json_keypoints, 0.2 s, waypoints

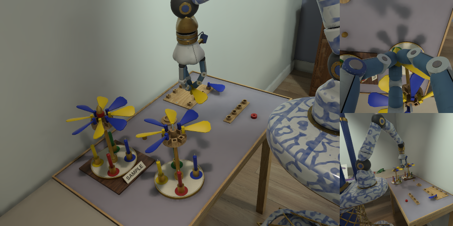R 437 188 255, 2 -2 -100, -95 31 -3, 2, tips 0 -7 146, 9 4 146, -10 4 147. Base. Camera -152 776 761, 62 -52 -59, -69 -71 -10
{"arm": {"points": [434.6, 190.8, 374.8, 447.8, 184.4, 255.2, 426.6, 191.4, 254.6], "thumb": [0.0, -6.7, 145.8], "index": [9.1, 3.5, 146.4], "middle": [-10.1, 4.3, 146.7]}, "base": [0.0, 0.0, 0.000]}

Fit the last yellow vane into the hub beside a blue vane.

{"arm": {"points": [398.8, 243.6, 388.2, 410.0, 236.0, 268.5, 392.0, 244.7, 267.9], "thumb": [0.0, -1.8, 142.6], "index": [-2.0, -0.5, 140.4], "middle": [0.4, 0.2, 141.2]}, "base": [0.1, -0.1, 0.000]}
